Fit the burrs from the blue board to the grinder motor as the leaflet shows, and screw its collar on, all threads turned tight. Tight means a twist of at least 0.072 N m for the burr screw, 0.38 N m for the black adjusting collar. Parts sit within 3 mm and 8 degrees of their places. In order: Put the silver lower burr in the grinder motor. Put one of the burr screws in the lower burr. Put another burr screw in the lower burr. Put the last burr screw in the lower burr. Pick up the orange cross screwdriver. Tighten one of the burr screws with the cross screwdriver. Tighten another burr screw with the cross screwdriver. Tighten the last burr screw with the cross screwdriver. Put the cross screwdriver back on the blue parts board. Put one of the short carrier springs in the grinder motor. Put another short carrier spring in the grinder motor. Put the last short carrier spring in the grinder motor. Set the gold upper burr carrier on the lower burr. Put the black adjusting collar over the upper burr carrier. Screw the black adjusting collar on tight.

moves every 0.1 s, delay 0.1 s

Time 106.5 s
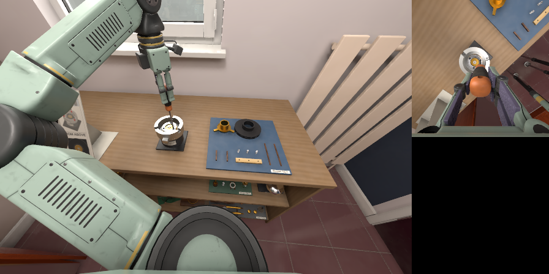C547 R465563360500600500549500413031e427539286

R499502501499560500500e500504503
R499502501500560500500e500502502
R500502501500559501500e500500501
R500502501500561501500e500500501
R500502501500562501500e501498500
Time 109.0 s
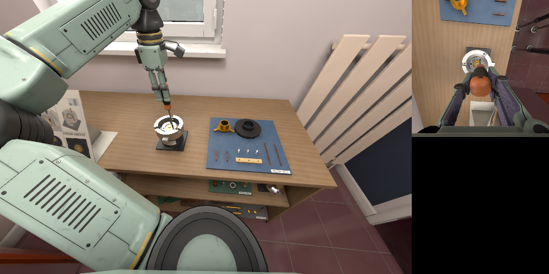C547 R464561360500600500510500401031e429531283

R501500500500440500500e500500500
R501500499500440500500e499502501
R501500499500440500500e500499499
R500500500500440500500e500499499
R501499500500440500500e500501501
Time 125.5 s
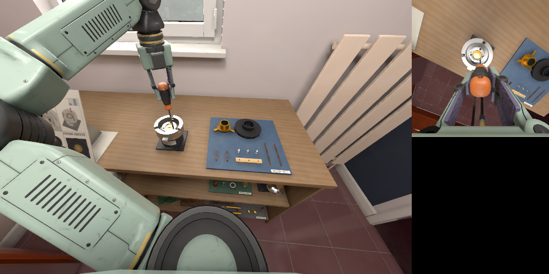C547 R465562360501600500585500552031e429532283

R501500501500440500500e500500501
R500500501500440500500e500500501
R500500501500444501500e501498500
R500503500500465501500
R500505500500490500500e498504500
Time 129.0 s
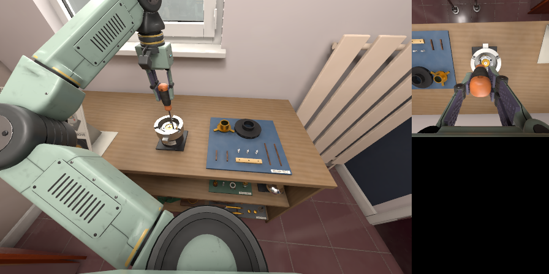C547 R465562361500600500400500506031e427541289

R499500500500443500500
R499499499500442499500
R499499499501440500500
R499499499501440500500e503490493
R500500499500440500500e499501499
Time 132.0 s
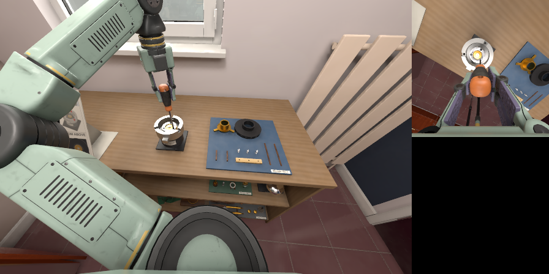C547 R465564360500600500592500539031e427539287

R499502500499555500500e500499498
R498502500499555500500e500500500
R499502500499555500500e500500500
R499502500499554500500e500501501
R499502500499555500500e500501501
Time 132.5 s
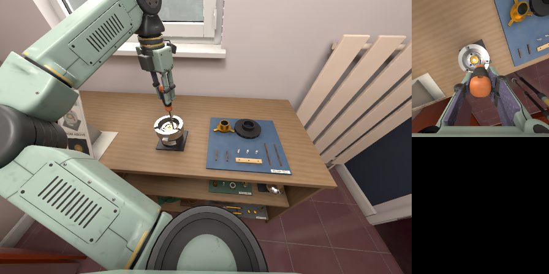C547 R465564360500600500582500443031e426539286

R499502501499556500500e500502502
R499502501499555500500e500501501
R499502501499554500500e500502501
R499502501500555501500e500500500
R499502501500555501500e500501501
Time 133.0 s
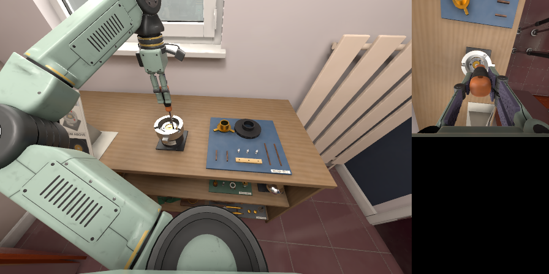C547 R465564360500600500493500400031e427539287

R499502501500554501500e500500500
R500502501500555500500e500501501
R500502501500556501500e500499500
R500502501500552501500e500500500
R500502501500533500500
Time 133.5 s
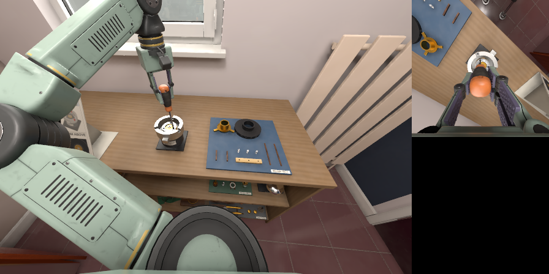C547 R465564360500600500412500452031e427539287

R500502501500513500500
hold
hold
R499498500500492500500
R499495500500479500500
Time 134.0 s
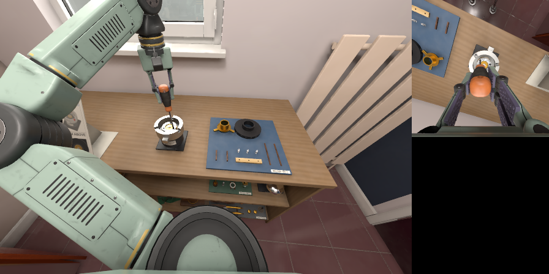C547 R465564361500600500405500469031e427540288

R499492501501463501500
R498493502501450501500e508477490
R497494504500444500500
R496494507500443500500e507489499
R495496509501443500500e505494502
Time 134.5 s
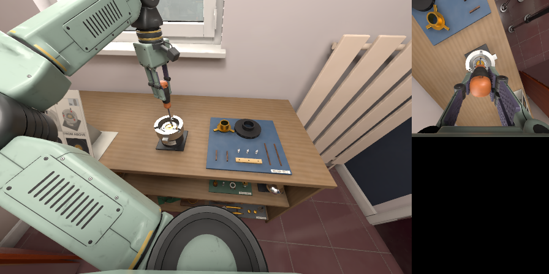C547 R464560362500600500459499409031e430531284

R495499510501444500500e504497504
R495499510501444500500e504497505
R496500510500443500500e504499507
R496500509500443500500e504499506
R497500508501444500500e503500505
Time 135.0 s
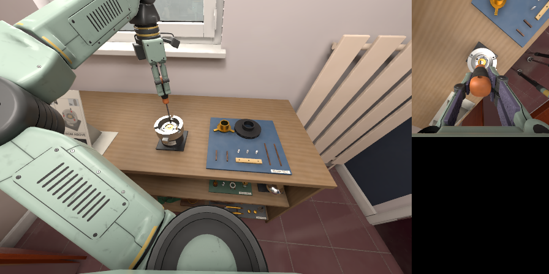C547 R461560367500600499559499419031e433529287

R498500506501443500500e502499503
R499500504500442500500e500503504
R500500502500442500500e501499501
R500500500500443500500e500501501
R501499500500444500500
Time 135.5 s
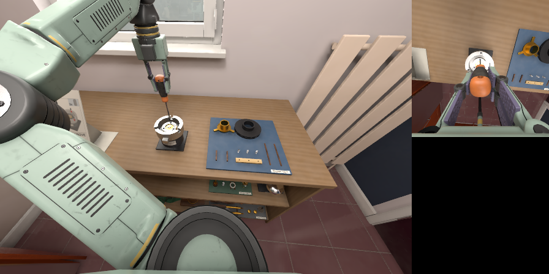C547 R460560370500600500599500514031e434529289

R501500501500444500500e501500501
R501499500500443500500e500501501
R500500501500442500500e499503502
R500500501500442500500e501499500
R501500501500448500500e500502501
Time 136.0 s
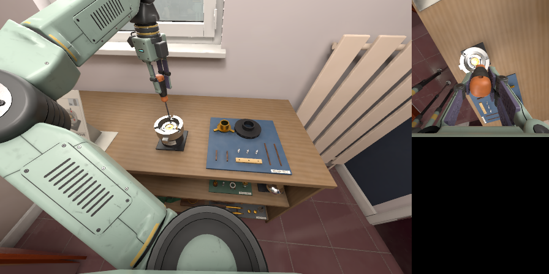C547 R461560370500600500537500593031e434529289

R500499500500466501500
R500500500500488500500
hold
hold
hold
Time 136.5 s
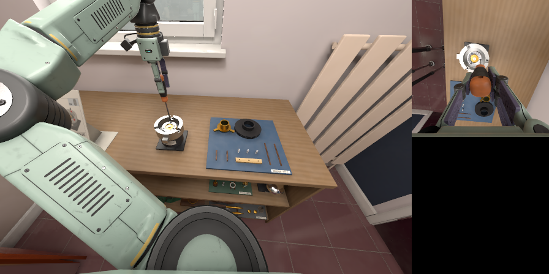C547 R461560370500600500496500600031e434529289

hold
hold
hold
hold
R500501500
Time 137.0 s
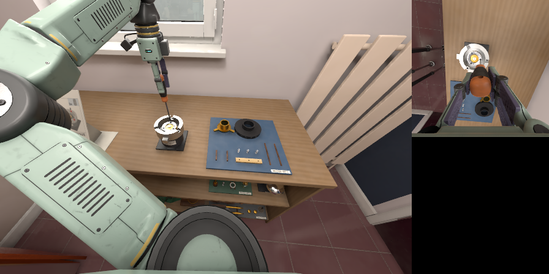C547 R461560370500600500496500600031e434529289

R500503499
R500504499
R500504500
R500504500
R500504500
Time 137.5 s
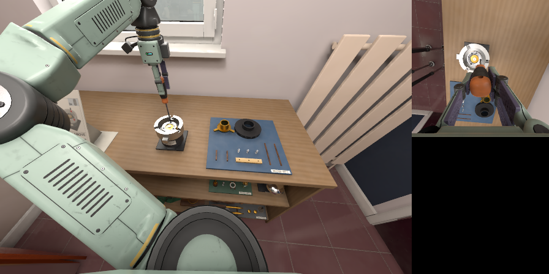C547 R461562370500600500496500600031e433530289

hold
hold
hold
R500500499500524500500
R500500499500548500500e493517508
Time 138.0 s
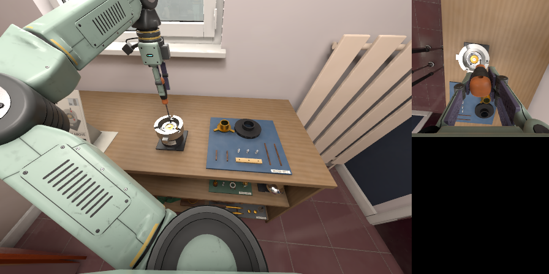C547 R461562370500600500501500600031e433530289

R500501499499556500500
R499501500499557500500
R499501499499557500500
R498501499499558500500e498508504
R498501500499558500500e500502501
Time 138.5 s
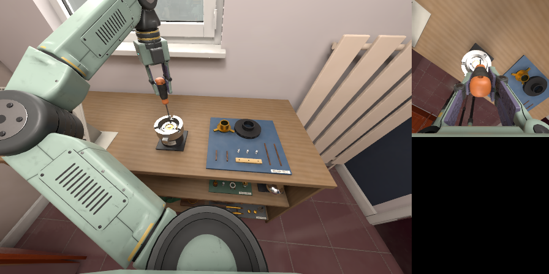C547 R460562370500600501588500548031e430539293

R498501500499558500500e500501501
R499501500499558501500e501498500
R499501500500557501500
R499500501500557501500e501498500
R499500501499557501500
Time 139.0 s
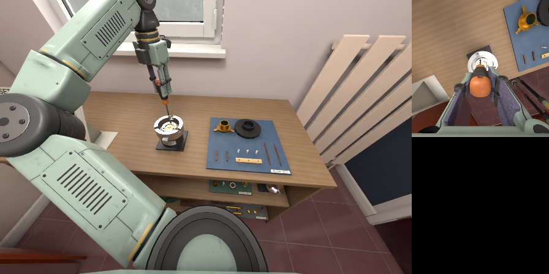C547 R460563370501600500584500445031e430540293

R499500501500559501500e501497498
R499500501500558500500e501497499
R500500502500558500500
R501500502500559501500e502498501
R501500501500558501500
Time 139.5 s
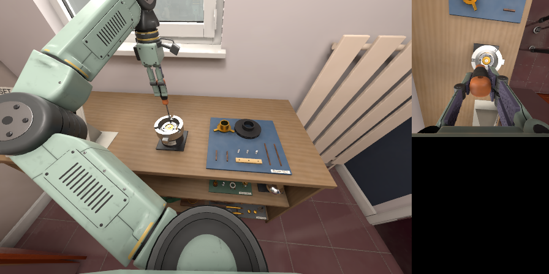C547 R460563370500600499490500401031e430540294

R500501500500557500500e500498498
R500501501500558500500
R501501501500557500500e500499499
R501501501500558500500e501497499
R501501500500554500500
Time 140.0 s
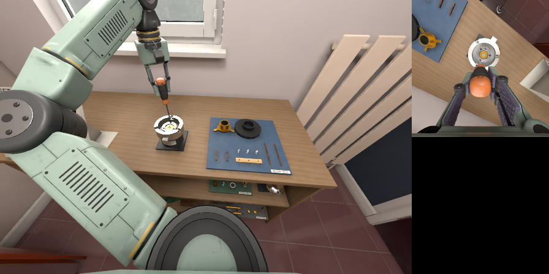C547 R460563371500600500408500462031e431539294

R501501500500534500500
R500501500500512500500
hold
R500501500500500500500
hold
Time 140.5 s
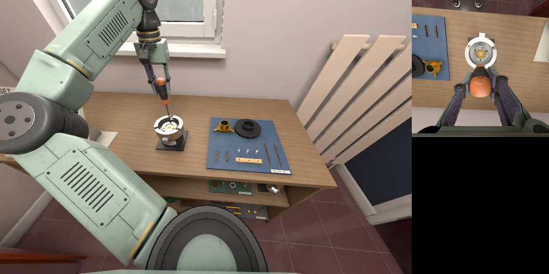C547 R460563371500600500400500502031e430540295

R500500500
R500498500
R500495500500496500500
R500496500500475500500
R500498500500453500500
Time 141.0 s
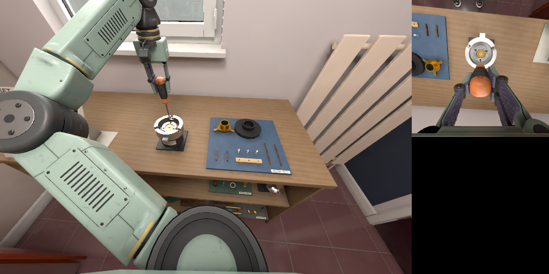C547 R460562371500600500400500496031e431540295

R499499500500442500500
R498500500500440500500
R499500499501441500500e504483489
R499499499501440500500
R499499498500440500500e503490494
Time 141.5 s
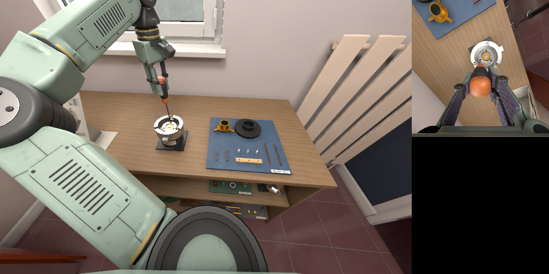C547 R460562370500600500456500410031e433533291

R499500499500440500500e501495497
R500500499500441500500e499500499
R501499499500441500500e500499499
R501500499500440500500e499502500
R500500499500440500500
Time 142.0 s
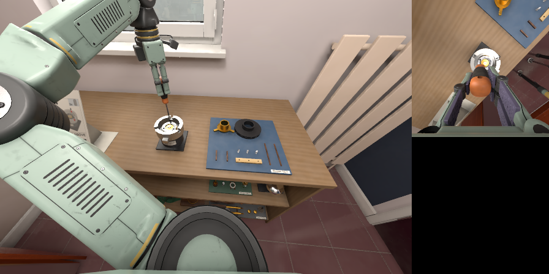C547 R460562370500600500562500421031e433530289

R501500499501441500500e500500499
R501499499501441500500e499502500
R501500500500440500500e499502501
R501499500500439500500e500501502
R501500500500441500500e500500501
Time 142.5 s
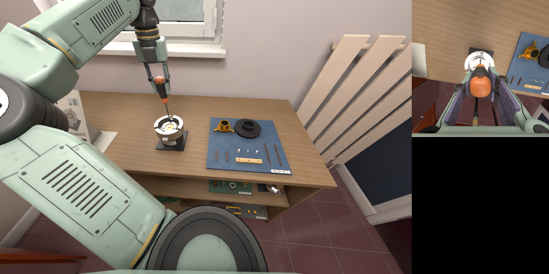C547 R460562370500600500598500520031e433530288

R501500500500439500500e499502502
R501499501500440500500
R501500501500440500500e501500501
R501499501500439500500e501501501
R500501501500443500500e499504502
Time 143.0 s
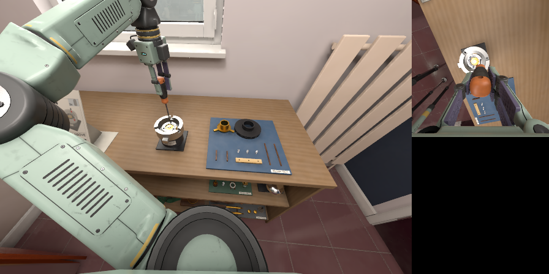C547 R461562370500600500523500597031e433529289

R500503501500466500500
R500506500500492500500
R500504499500523500500
R500502499500547500500
R500502499499557500500
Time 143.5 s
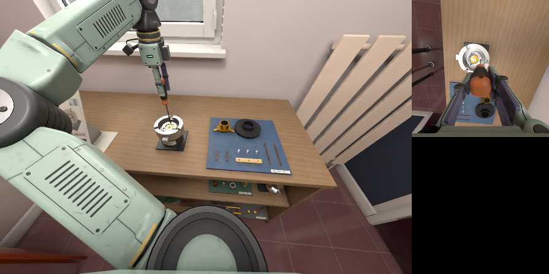C547 R461563370500600501506499600031e432532290

R499502499499561500500
R498502499500561500500
R498502499499560500500
R498502500499561500500e499504502
R498502500499561500500
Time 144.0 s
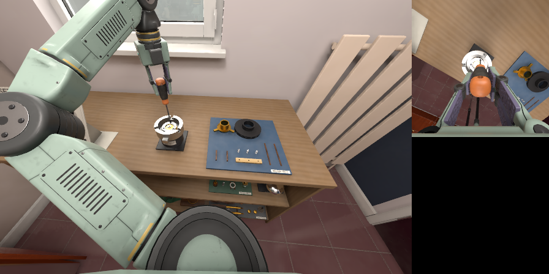C547 R460563370500600500592500539031e430539293

R498502500500561500500e500498498
R499502500499560501500e501498499
R499502501499560501500e501499500
R499502501499562501500e501499501
R499502501499561500500
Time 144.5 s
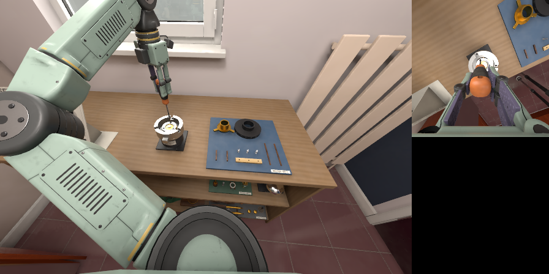C547 R460563370500600500575500434031e430539293

R499502501500560500500e500499500
R499502501500560500500
R500502501500559500500e501498499
R500502502500561501500
R500502501500560501500e500499500
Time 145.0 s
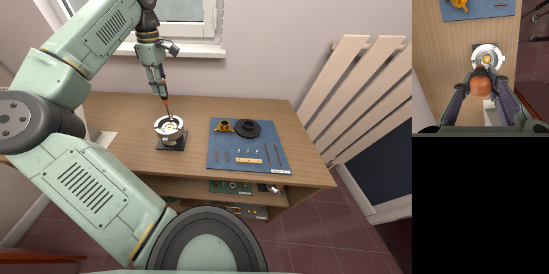C547 R460563370500600500473500404031e430539294

R500502501500560500500e500498500
R501502501500560500500
R501502501500560500500e500501500
R501502501500556500500
R500502500500535500500
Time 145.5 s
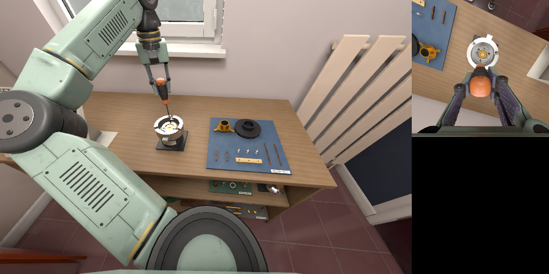C547 R460563371500600500402500482031e431539294

hold
R500502500500502500500
hold
R500501501
R500498501
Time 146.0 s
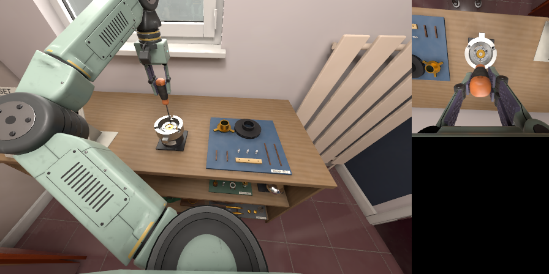C547 R460563371500600500400500503031e430541295

R500496500500496500500
R500495500501475500500e502489494
R499497500501453500500
R498499499500443500500
R498500499500441500500
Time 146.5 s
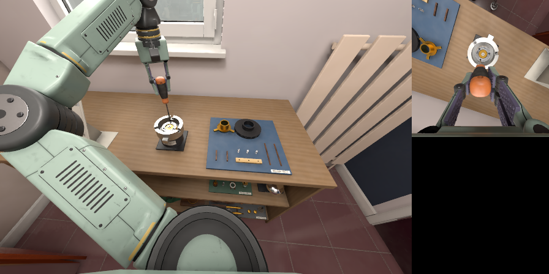C547 R460562371500600500410500457031e431537293

R499500500500440500500
R500499499501440500500
R500500499501441500500e502492494
R499500498500439500500
R500500499500441499500e500500499
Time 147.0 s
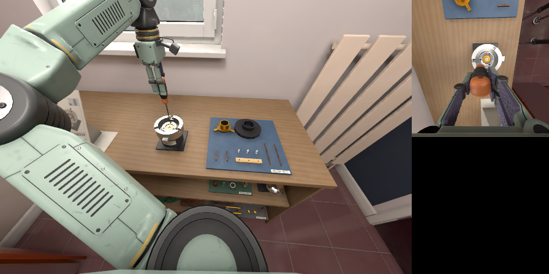C547 R460562370500600500500500400031e433530289

R500499499500441500500e499502501
R500500499500441500500e498502500
R501499499500440500500e500498498
R501500499500441500500e500500499
R501500499500439500500e499502500
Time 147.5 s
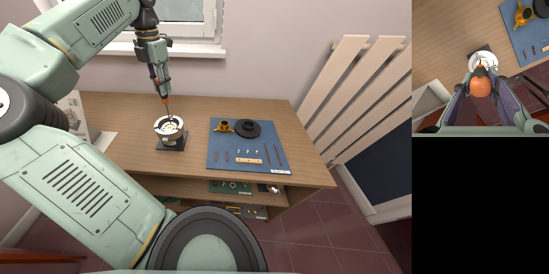C547 R460562370500600500590499456031e433530289

R501500500500441500500e500500499
R501499500500441501500e500501501
R501499500500441501500e500500500
R501500501500440500500e499502501
R501500501501440500500e501498499
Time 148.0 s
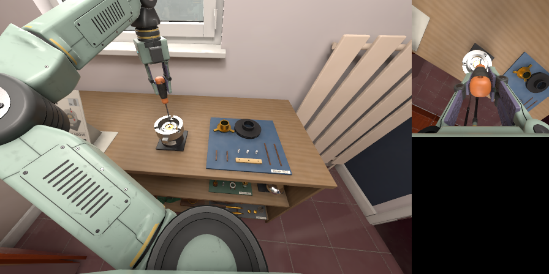C547 R460562370500600500579500561031e433530289

R501500501500439500500e501500500
R501499500500441500500e500501501
R500500501500445500500e499502501
R500503501500466500500
R500506500500492500500
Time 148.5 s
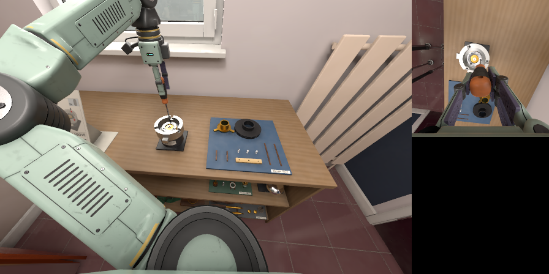C547 R461562370500600500486500599031e433530289

R500504499500523500500
R500502499500547500500
R500502499499558500500
R499502499499561500500e496513506
R498502499499561500500
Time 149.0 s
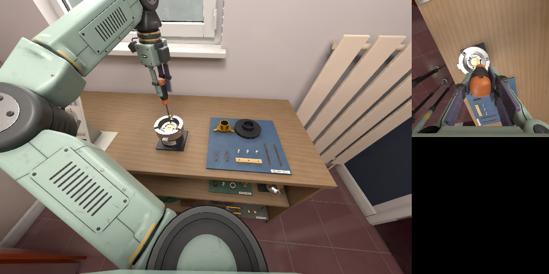C547 R461563370500600500548500588031e431535291

R498502499499560500500
R498502500499561500500e498509505
R498502500499561500500e499503501
R498502500499559500500e500500500
R499502500500560501500e500499499
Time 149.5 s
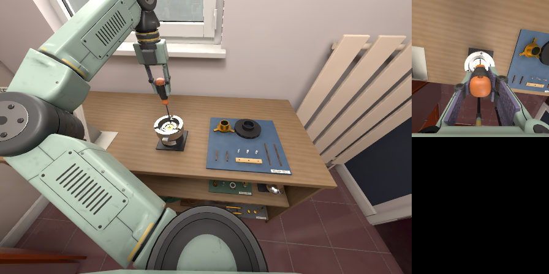C547 R460563370501600500600499494031e430539293

R499502501500560501500
R499502501499559501500e501499501
R499502502499560501500
R499502501500560500500e500499499
R499502501500561500500e500500500
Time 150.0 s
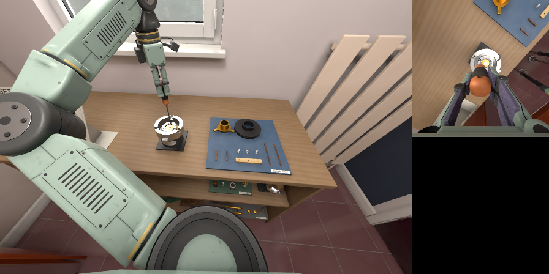C547 R460563370500600500539500408031e430540294

R499502501500560500500e500499499
R500502502500559501500e501499500
R501502502500559501500e501500501
R501502501500560500500e500499500
R500502501500561500500
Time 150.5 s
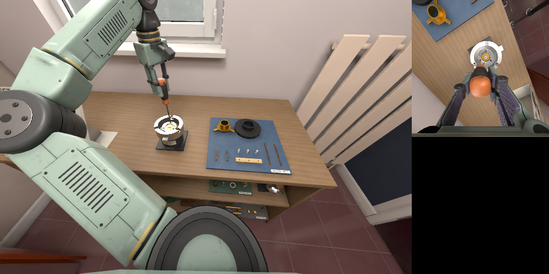C547 R460563371500600500434500425031e431539294

R501502501500560500500e499504501
R501502501500556500500e500499499
R500502500500535500500
hold
hold
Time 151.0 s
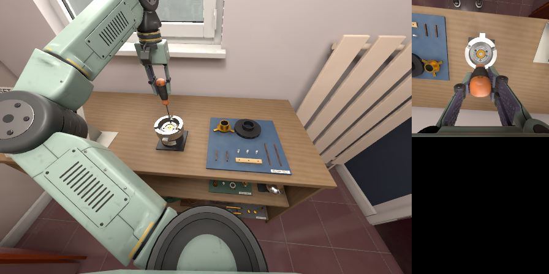C547 R460563371500600500400500502031e431540294

hold
R500498500500500500500
R500496500500496500500
R500495500500475500500
R499497500500453500500
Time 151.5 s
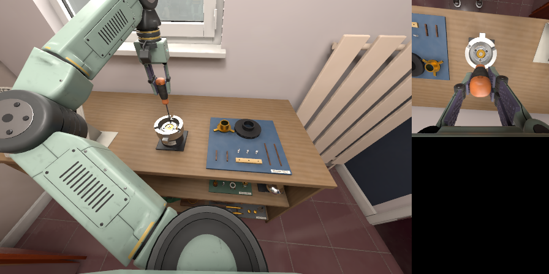C547 R460562371500600500400500496031e431539294

R498499500501443500500
R499500500501440500500e504483489
R499500499500439500500
R499499499500441500500
R499500499500441500500e501495496
